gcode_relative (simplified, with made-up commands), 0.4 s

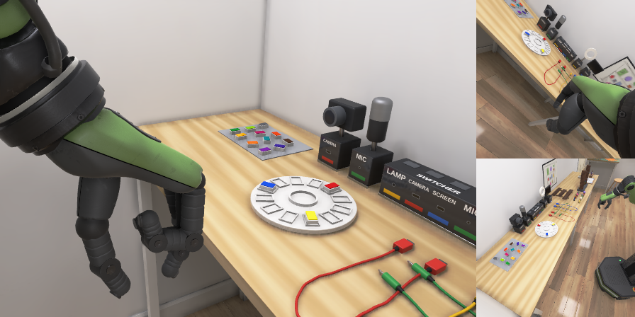R 438 -283 1036, -14 -13 -98, 93 -35 -9, 16, tips 16 25 124, 16 68 125, 6 43 73, -10 40 65. Base. Camera 270 -470 1245, 78 48 -41, 54 -84 3

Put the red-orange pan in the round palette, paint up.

G91 G1 X3.6 Y-22.6 Z-7.7 A-1.0 B-0.1 C-4.2 S22.1
M100 (thumb) -0.5 0.2 0.2
M100 (index) -0.5 0.5 0.2
M100 (middle) -1.0 0.0 0.2
M100 (ring) -1.0 0.0 0.0
